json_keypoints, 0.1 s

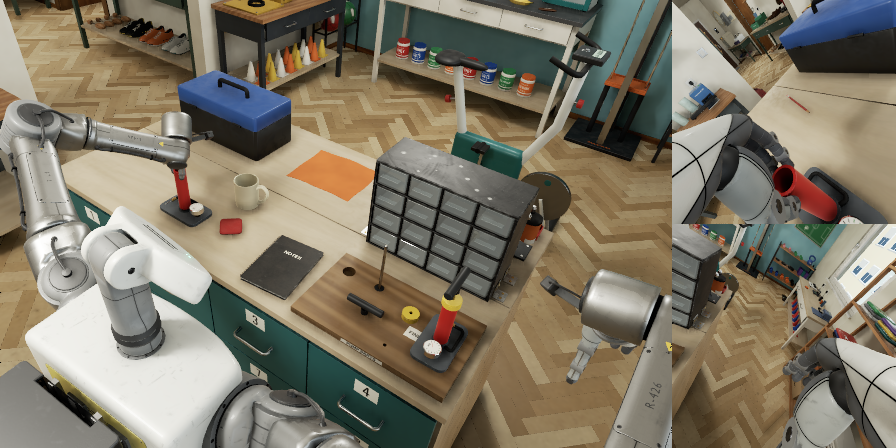R 461 -579 364, 0 1 -100, 93 -36 0, 104, tips 9 -10 133, 25 112 135, 7 113 135, -11 113 131. L 632 574 153, -1 0 -100, -42 -91 0, 27, tips 15 -30 133, 26 -75 135, 6 -72 135, -11 -46 60. Base. Camera -201 -466 1026, 67 39 -64, 54 -84 6
{"right": {"points": [461.9, -579.5, 483.8, 403.8, -556.6, 364.1, 519.2, -601.0, 363.5], "thumb": [8.8, -10.0, 133.1], "index": [24.9, 112.3, 134.9], "middle": [6.5, 112.7, 135.3], "ring": [-11.4, 113.1, 131.3]}, "left": {"points": [632.3, 574.0, 273.4, 621.7, 553.4, 153.4, 641.4, 595.6, 153.4], "thumb": [15.3, -30.3, 133.1], "index": [25.9, -74.6, 134.8], "middle": [5.5, -71.6, 134.7], "ring": [-10.7, -45.9, 60.5]}, "base": [0.0, 0.0, 0.000]}

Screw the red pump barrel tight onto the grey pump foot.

{"right": {"points": [462.8, -579.1, 483.6, 404.6, -556.2, 364.0, 520.1, -600.7, 363.3]}, "left": {"points": [632.8, 575.3, 270.6, 620.7, 565.4, 150.6, 645.3, 585.3, 150.6], "thumb": [16.3, -55.1, 125.2], "index": [24.4, -62.8, 132.0], "middle": [5.8, -58.9, 129.7], "ring": [-10.7, -47.1, 60.2]}, "base": [0.1, -0.1, 0.000]}
